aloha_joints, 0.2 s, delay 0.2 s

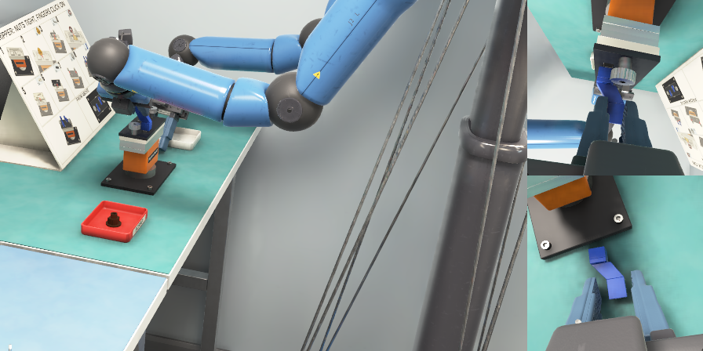R joints 6 21 61 35 -82 -91, 574 -142 881, 10 56 -82, 98 -17 0, 34. L joints -1 21 79 53 -96 98, 559 34 1023, -1 -79 -61, 100 -1 -1, 17. Torso joints 805. Base. Camera 120 1462 1541, 11 -91 -39, -98 -17 12
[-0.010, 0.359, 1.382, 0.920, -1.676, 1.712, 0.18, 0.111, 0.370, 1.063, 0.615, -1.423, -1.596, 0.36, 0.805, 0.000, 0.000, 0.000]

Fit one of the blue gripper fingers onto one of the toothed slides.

[-0.012, 0.362, 1.355, 0.912, -1.660, 1.694, 0.00, 0.110, 0.376, 1.052, 0.615, -1.420, -1.597, 0.36, 0.804, 0.000, 0.000, 0.000]
